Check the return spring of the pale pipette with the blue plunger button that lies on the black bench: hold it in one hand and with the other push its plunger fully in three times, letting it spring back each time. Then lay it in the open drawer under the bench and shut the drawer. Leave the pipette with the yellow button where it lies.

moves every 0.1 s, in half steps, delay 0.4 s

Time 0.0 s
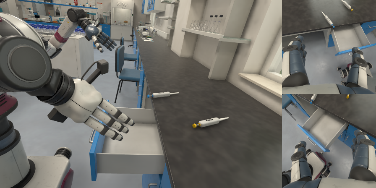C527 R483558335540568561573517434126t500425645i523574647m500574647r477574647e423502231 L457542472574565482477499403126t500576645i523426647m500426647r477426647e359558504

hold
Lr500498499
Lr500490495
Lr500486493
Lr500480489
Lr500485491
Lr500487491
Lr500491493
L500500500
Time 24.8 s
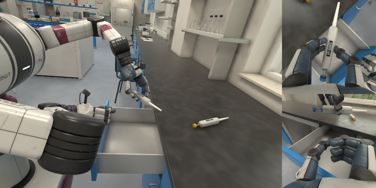C527 R476595389586518548550485415000t500501645i523511608m500511608r477511608e475555305 L506579401544583466429509430017t500519644i523487646m500484647r477416643e440516487

R451532449505502504500e458582439 L497606500
R456538448507502502500e450576435 L502606499
R462548451506502501500e444570430 L507606500
R472558456506502501500e440564428 L511606502
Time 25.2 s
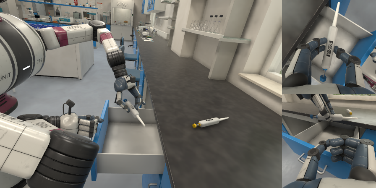C527 R465600378586518548550490414000t500501645i523511608m500511608r477511608e472564301 L499595399537583459417510445017t500519644i523487646m500484647r477416643e440522489

R483566465506502501500e437554430 L514594502
R494570472506502501500e441542436 L514578502
R501562479504500502500e460524458 L513562500
R505550486504500502500 L510550503
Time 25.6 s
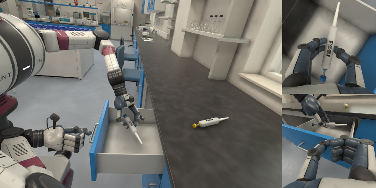C527 R456609368587518547548494413000t500501645i523511608m500511608r477511608e462580287 L499618398537583459417510446017t500519644i523487646m500484647r477416643e444534486

R506536491 L507536502t500471486m500530484
R504526495501500502500 L506524501
R500514497
hold
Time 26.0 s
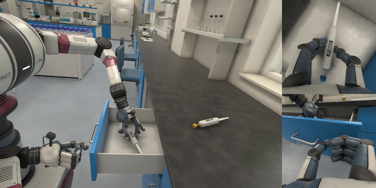C527 R455623362587517546547498412000t500501645i523511608m500511608r477511608e450590274 L502634399537583459417510446017t500519644i523487646m500484647r477416643e447544482

R500500500 L500500500
L500500500
hold
L500504500
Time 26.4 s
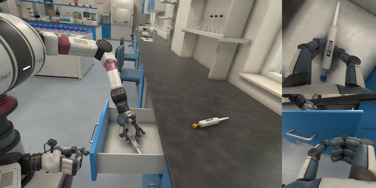C527 R456628361587517547547499412000t500501645i523511608m500511608r477511608e449591273 L503639399537583459417510446017t500519644i523487646m500484647r477416643e448547481

L500508500
L500512500
L500512500
L500500500
hold
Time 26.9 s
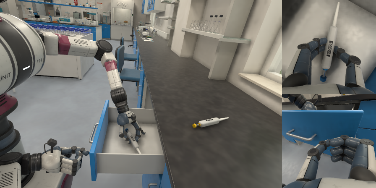C527 R456628361587517546547499412000t500501645i523511608m500511608r477511608e449590273 L503639399537583459417510445017t500519644i523487646m500484647r477416643e448548481

hold
hold
hold
hold
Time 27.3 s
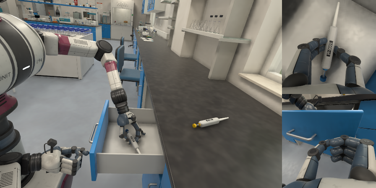C527 R456628361587517546547499412000t500501645i523511608m500511608r477511608e449590273 L503640399537583459417510445017t500519644i523487646m500484647r477416643e448548480

Lt500472487i500521490m500529485r500495497
Lt500486495i500510496m500515494r500497499
Lt500501500i500500501m500500501r500501500
Lt500502500i500498500m500498500r500502501
Lt500503500i500498500m500498500
Lt500504500i500497499m500497499r500499500
Lt500507500i500492499m500493499r500494496
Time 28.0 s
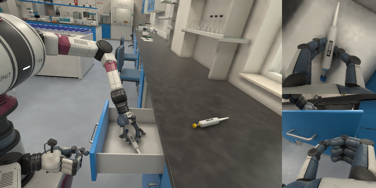C527 R456628361587517546547499412000t500501645i523511608m500511608r477511608e449590273 L503640399537583459417510445017t500519644i523487646m500484647r477415643e448548480

Lt500508501i500492500r500489492
Lt500508501m500496500r500491494
Lt500508501r500489492
Lt500508500i500498500m500499500r500491493
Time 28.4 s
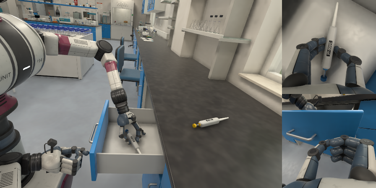C527 R456628361587517546547499412000t500501645i523511608m500511608r477511608e449590273 L503640399537583459417510445023t500522644i523483646m500481647r477416643e448548480

L500494500t500517500i500490500m500490500
L500484500t500519500i500489500m500489500r500496496
L500464500t500511500
L500446500t500500501r500498498
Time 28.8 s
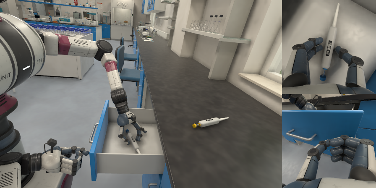C527 R456628361587517546547499412000t500501645i523511608m500511608r477511608e449590273 L503640399537583459417510445034t500527644i523476646m500475647r477405635e448548480

L497430500t500495500r500496496
L497418500r500496496e489450516
L497410500e487448515
L496408501t500498500e485446514
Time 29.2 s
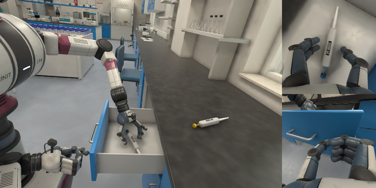C527 R456628361587517546547499412000t500501645i523511608m500511608r477511608e449591273 L503636399537583459417510445060t500543645i523466646m500466647r477400632e448546481

L494408499e484446512
L494410499e484448512
L496410498e484450509
L496410498r500496496e482454509
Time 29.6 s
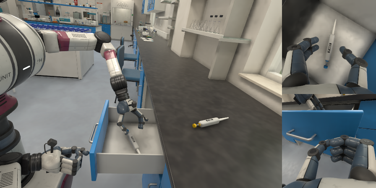C527 R456628361587517546547499412000t500501645i523511608m500511608r477511608e449590273 L503622399538583459417511445057t500539645i523465646m500464647r477401632e446535485

L496418498
L494438499
L499466498
L502486499r500496496
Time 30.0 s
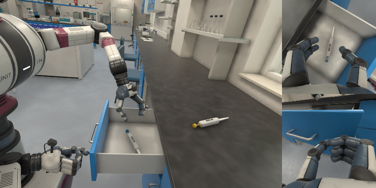C527 R456628361587517547547499412000t500501645i523511608m500511608r477511608e449591273 L501600399538583459417511445056t500538645i523464646m500464647r477401633e442524487

hold
hold
R503500500 Lt500501500i500499500m500499500
R510500500 Lt500509500i500490500m500491500r500496496
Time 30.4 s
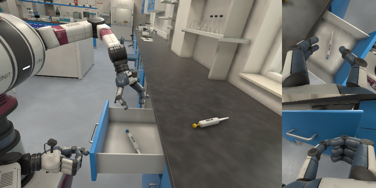C527 R456628361587517546547499412000t500501645i523511608m500511608r477511608e449590273 L500586398537583459417510445056t500538645i523464646m500464647r477402633e439517488

R520500500 Lt500518500i500482500m500482500
R526500501 Lt500524500i500476500m500476500
R527500502 Li500481500m500481500
R527500502 Lt500514500r500496496
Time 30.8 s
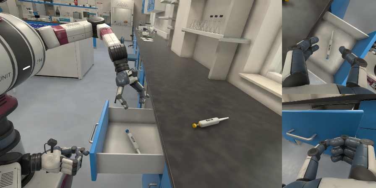C527 R456628361587517547547499412000t500501645i523511608m500511608r477511608e449590273 L500586398537583459417510445056t500538645i523464646m500464647r477402633e439517488

R530500503
R538500501t500499500
R547500502 Lt500501500
R561500504t500499501 Lr500496496
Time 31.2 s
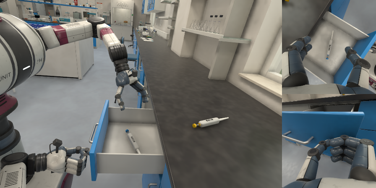C527 R460628361587517547547499412000t500501645i523511608m500511608r477511608e451588273 L500586398537583459417510445098t500558645i523442647m500442647r477402633e439517488

R575500506
R586500504
R595500506
R598498506
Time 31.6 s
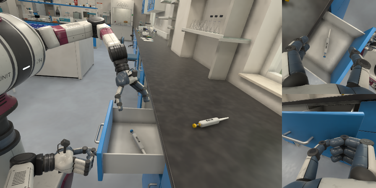C527 R468628362587517547547499412000t500500644i523511608m500511608r477511608e453584272 L500586398537583459417510445109t500565645i523438647m500438647r477402634e439517488

R598498506t500498501e517470499 Lr500496496
R598498506
R596500504
R596500504
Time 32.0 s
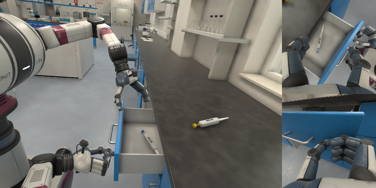C527 R482628362587517547547499412000t500501645i523511608m500511608r477511608e458577271 L500586398537583459417510445109t500565645i523438647m500438647r477403634e439517488

R594500504 Lr500496497
R582498505
R566498505
R550500502 Lr500496496
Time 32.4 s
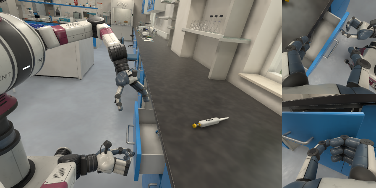C527 R505628364587517547547499412000t500500645i523511608m500511608r477511608e462572272 L500585398537583459417510445109t500565645i523438647m500438647r477403634e439517488

R537500502
R527500502t500500501 Lr500496497
R520500503 Lr500498498
R516500501t500501500 Lr500496497
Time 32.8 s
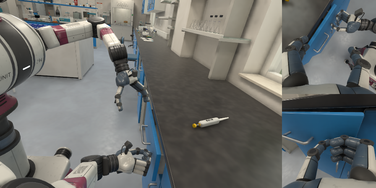C527 R522628365587517547547499412000t500499645i523511608m500511608r477511608e465568276 L500586398537583459417510445109t500565645i523438647m500438647r477401632e439517488

R511500502
R511500502t500501499 Lr500499499
R511500502
Lr500499499
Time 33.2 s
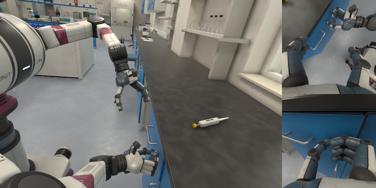C527 R529627365587517546547499412000t500499646i523511608m500511608r477511608e466567278 L500586398537583459417510445109t500565645i523438647m500438647r477399631e439517488

L501502502
hold
hold
hold
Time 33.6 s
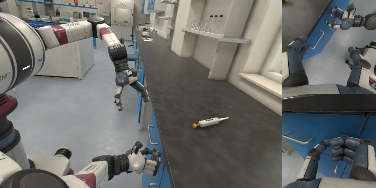C527 R530627365587517547548500412000t500500645i523511608m500511608r477511608e467567278 L500585398537583459417510445109t500565645i523438647m500438647r477399631e439517488

hold
hold
L503502500
hold
Rt500500501
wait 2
R489498496
R464494492e491504479
R434492493
R417490490
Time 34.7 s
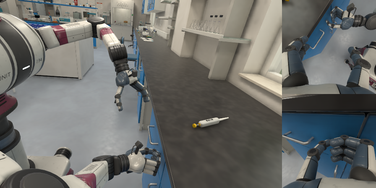C527 R530627365587517547548499412000t500500645i523511608m500511608r477511608e467567278 L500586399537583459417510445109t500565645i523438647m500438647r477399631e439517488

R412490490t500500499
R413492488
R430492491
R452494494
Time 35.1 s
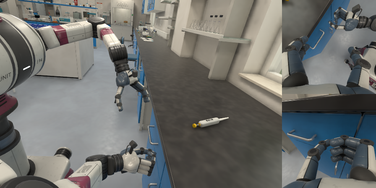C527 R523626364587518546547499412000t500500646i523511608m500511608r477511608e465567275 L501586399537583459417510445109t500565645i523438647m500438647r477399631e439517488

R476498498499498498500
hold
R500500500500500500500
hold
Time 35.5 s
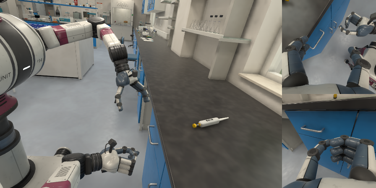C527 R507624362587518546547499412000t500500645i523511608m500511608r477511608e463568270 L501586399537583459417510446109t500565645i523438647m500438647r477399631e439517488

hold
hold
hold
hold
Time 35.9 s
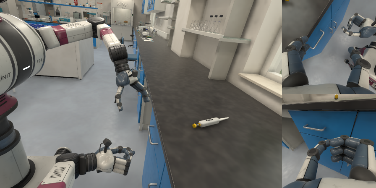C527 R502624362587518547548499412000t500500645i523511608m500511608r477511608e462569269 L501586399537583459417510445109t500565645i523438647m500438647r477399631e439517488

hold
hold
hold
hold
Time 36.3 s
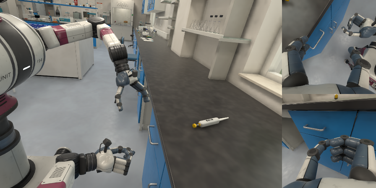C527 R502624362587518547548499412000t500500645i523511608m500511608r477511608e462569269 L501586399537583459417510445109t500565645i523438647m500438647r477399631e439517488

hold
hold
hold
hold
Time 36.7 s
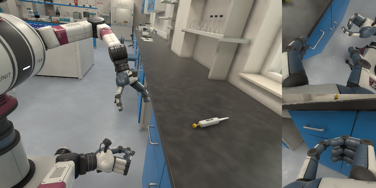C527 R502624362587518547548499412000t500500645i523511608m500511608r477511608e462569269 L501586399537583459417510445109t500565645i523438647m500438647r477399631e439517488

done
